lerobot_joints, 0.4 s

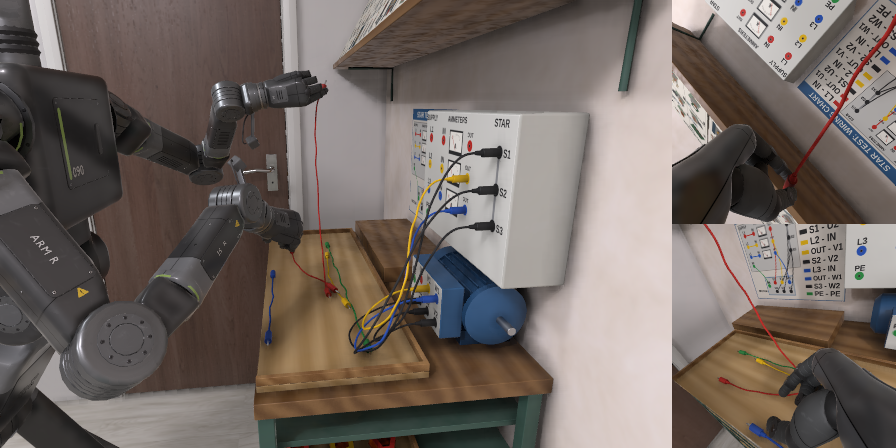R joints 35 18 -56 113 34 -57 71, 382 128 137, -19 72 -67, 97 26 0, 14, tips 15 27 124, 15 68 126, 6 43 74, -10 40 66, -21 39 59. L joints 44 51 -28 136 -2 -70 -40, 497 299 452, 74 65 19, -66 75 -1, 1, tips 13 -35 125, 16 -57 126, 7 -45 63, -10 -43 56, -22 -41 51. Torso joints 368. Base. Camera 415 -754 418, 11 96 -28, 99 -11 -1
{"right_j1.pos": 35.2, "right_j2.pos": 17.5, "right_j3.pos": -56.0, "right_j4.pos": 113.0, "right_j5.pos": 33.6, "right_j6.pos": -57.1, "right_j7.pos": 71.0, "right_grip.pos": 14, "right_thumb_x.pos": 15.2, "right_thumb_y.pos": 26.5, "right_thumb_z.pos": 124.4, "right_index_x.pos": 15.2, "right_index_y.pos": 67.5, "right_index_z.pos": 125.6, "right_middle_x.pos": 6.4, "right_middle_y.pos": 43.1, "right_middle_z.pos": 73.8, "right_ring_x.pos": -9.6, "right_ring_y.pos": 40.1, "right_ring_z.pos": 66.0, "right_little_x.pos": -21.0, "right_little_y.pos": 39.4, "right_little_z.pos": 59.4, "left_j1.pos": 44.0, "left_j2.pos": 51.0, "left_j3.pos": -27.7, "left_j4.pos": 136.2, "left_j5.pos": -1.9, "left_j6.pos": -70.2, "left_j7.pos": -40.3, "left_grip.pos": 1, "left_thumb_x.pos": 12.8, "left_thumb_y.pos": -34.5, "left_thumb_z.pos": 124.6, "left_index_x.pos": 15.9, "left_index_y.pos": -56.6, "left_index_z.pos": 126.0, "left_middle_x.pos": 6.7, "left_middle_y.pos": -44.8, "left_middle_z.pos": 63.2, "left_ring_x.pos": -10.1, "left_ring_y.pos": -43.2, "left_ring_z.pos": 56.3, "left_little_x.pos": -22.2, "left_little_y.pos": -41.5, "left_little_z.pos": 51.2, "t1.pos": 368.2, "forward.pos": 0.0, "left.pos": 0.0, "turn_left.pos": 0.0}

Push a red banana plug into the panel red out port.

{"right_j1.pos": 38.4, "right_j2.pos": 15.2, "right_j3.pos": -55.8, "right_j4.pos": 103.6, "right_j5.pos": 37.8, "right_j6.pos": -52.7, "right_j7.pos": 66.3, "right_grip.pos": 14, "right_thumb_x.pos": 15.1, "right_thumb_y.pos": 26.7, "right_thumb_z.pos": 124.4, "right_index_x.pos": 14.8, "right_index_y.pos": 66.7, "right_index_z.pos": 125.5, "right_middle_x.pos": 6.1, "right_middle_y.pos": 43.3, "right_middle_z.pos": 73.4, "right_ring_x.pos": -9.6, "right_ring_y.pos": 40.1, "right_ring_z.pos": 66.1, "right_little_x.pos": -20.8, "right_little_y.pos": 39.4, "right_little_z.pos": 59.5, "left_j1.pos": 54.7, "left_j2.pos": 41.7, "left_j3.pos": -33.2, "left_j4.pos": 135.3, "left_j5.pos": -1.2, "left_j6.pos": -79.3, "left_j7.pos": -46.2, "left_grip.pos": 0, "left_thumb_x.pos": 13.8, "left_thumb_y.pos": -41.6, "left_thumb_z.pos": 122.6, "left_index_x.pos": 16.9, "left_index_y.pos": -49.6, "left_index_z.pos": 124.0, "left_middle_x.pos": 6.7, "left_middle_y.pos": -44.9, "left_middle_z.pos": 64.1, "left_ring_x.pos": -10.2, "left_ring_y.pos": -42.3, "left_ring_z.pos": 57.3, "left_little_x.pos": -21.7, "left_little_y.pos": -41.5, "left_little_z.pos": 51.7, "t1.pos": 368.2, "forward.pos": 0.0, "left.pos": 0.0, "turn_left.pos": 0.0}
